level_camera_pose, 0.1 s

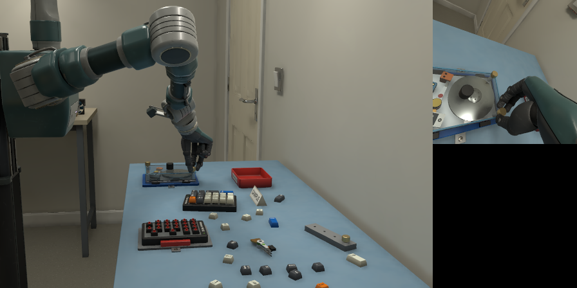R -66 341 1355, 0 100 0, 46 0 89, 9, tips 15 34 125, 24 57 125, 6 59 125, -10 43 56, -22 42 51. Base. Camera 1246, 0 20 98, 100 -1 0
R483585589500600500546500589009t500500500i500500500m500500500r500500500l500500500 B500500500

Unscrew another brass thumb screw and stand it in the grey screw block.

R483585589500600500553500585011t500499499i500502500m500502500
